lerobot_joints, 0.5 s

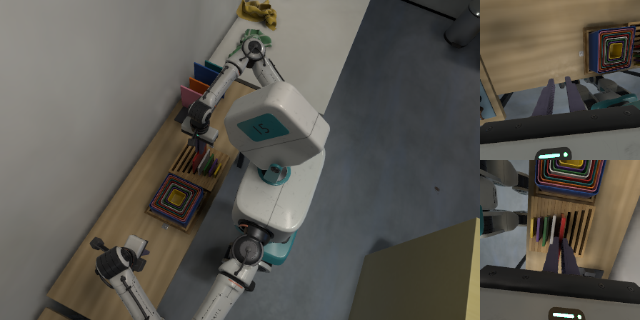R joints 109 33 -101 117 104 -81 -7, 369 -95 1017, 0 3 -100, 100 -2 0, 7. L joints 90 85 -67 115 111 -104 35, 345 366 1088, 0 -21 -98, 0 -98 21, 24. Torso joints 399. Base. Camera 94 427 2172, 9 -43 -90, -91 -39 10
{"right_j1.pos": 109.0, "right_j2.pos": 33.5, "right_j3.pos": -100.7, "right_j4.pos": 117.4, "right_j5.pos": 104.3, "right_j6.pos": -80.9, "right_j7.pos": -7.0, "right_grip.pos": 5, "left_j1.pos": 90.2, "left_j2.pos": 84.9, "left_j3.pos": -67.3, "left_j4.pos": 114.5, "left_j5.pos": 110.5, "left_j6.pos": -104.1, "left_j7.pos": 34.7, "left_grip.pos": 19, "t1.pos": 399.3, "forward.pos": 0.0, "left.pos": 0.0, "turn_left.pos": 0.0}

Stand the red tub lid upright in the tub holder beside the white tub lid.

{"right_j1.pos": 108.7, "right_j2.pos": 33.6, "right_j3.pos": -100.9, "right_j4.pos": 117.7, "right_j5.pos": 103.9, "right_j6.pos": -80.5, "right_j7.pos": -6.9, "right_grip.pos": 0, "left_j1.pos": 90.2, "left_j2.pos": 84.9, "left_j3.pos": -67.3, "left_j4.pos": 114.5, "left_j5.pos": 110.5, "left_j6.pos": -104.0, "left_j7.pos": 34.7, "left_grip.pos": 19, "t1.pos": 399.3, "forward.pos": 0.0, "left.pos": 0.0, "turn_left.pos": 0.0}
